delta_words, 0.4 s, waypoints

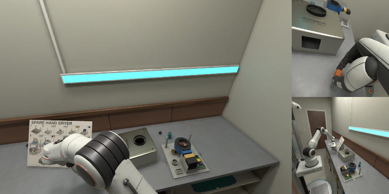R -258 718 428, 7 98 21, 99 -5 -10, 7, tips 22 46 176, 23 84 178, 10 64 89, -14 61 80, -31 60 72. Base. Camera 776, 0 47 88, 100 0 0

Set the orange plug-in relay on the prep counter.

R right 1 down 8 tipaway 0 close 7t501512497i502489497m500500500r500500500l501500500 B500500500
